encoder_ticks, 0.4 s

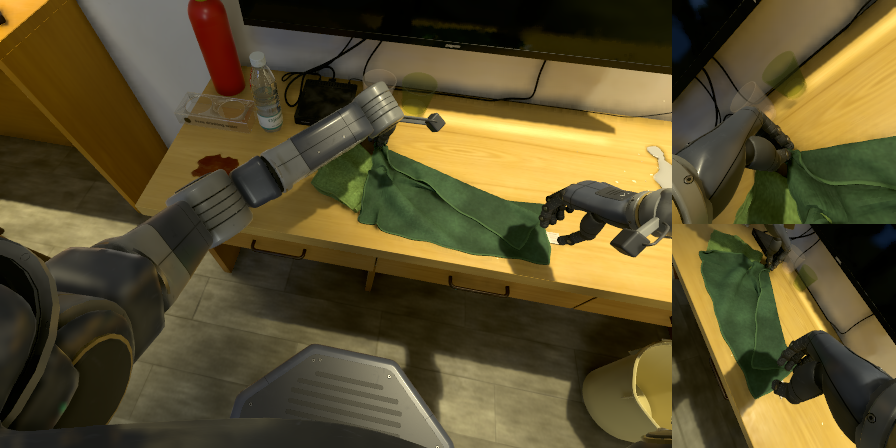R joints 75 40 -61 99 59 -85 -33, 463 -314 577, 0 0 -100, 82 57 0, 23, tips 15 28 125, 21 66 126, 4 66 125, -12 66 122, -28 68 110. L joints 3 55 -57 56 13 -61 48, 668 18 526, 9 0 -100, -100 0 -9, 0, tips 11 -41 124, 21 -50 126, 1 -50 126, -13 -47 121, -28 -49 109. Torso joints 260. Camera 99 12 1104, 49 10 -87, 20 -98 0
2897,2499,1358,3174,2720,1085,1674,23,15,28,125,21,66,126,4,66,125,-12,66,122,-28,68,110,2084,2669,1400,2682,2199,1351,2592,0,11,-41,124,21,-50,126,1,-50,126,-13,-47,121,-28,-49,109,260

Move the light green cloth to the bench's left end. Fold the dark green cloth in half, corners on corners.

2898,2412,1300,3244,2529,1141,1870,22,15,29,125,21,65,126,4,65,125,-12,65,122,-27,68,110,2084,2669,1400,2682,2199,1350,2592,0,19,-72,108,19,-30,115,4,-39,121,-13,-47,121,-28,-49,109,259
